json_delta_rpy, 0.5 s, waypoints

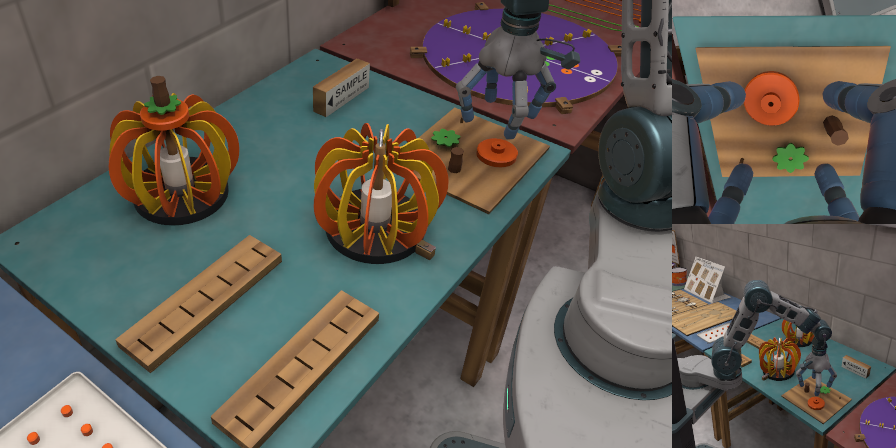R 259 -473 112, 0 1 -100, 91 41 0, 95, tips 0 -57 157, 57 0 157, 0 57 157, -57 0 158. Base. Camera 249 542 748, 22 -70 -69, -95 -30 1

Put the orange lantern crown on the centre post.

{"arm": {"position": {"x": -9.7, "y": -13.8, "z": -64.2}, "rotation": {"roll": -0.6, "pitch": 0.0, "yaw": -0.1}, "grip": 0.60, "thumb": {"thumb_x": 0.0, "thumb_y": -0.2, "thumb_z": 0.0}, "index": {"index_x": 0.3, "index_y": 0.0, "index_z": 0.0}, "middle": {"middle_x": 0.0, "middle_y": 0.4, "middle_z": 0.0}, "ring": {"ring_x": -0.3, "ring_y": 0.0, "ring_z": 0.0}}}
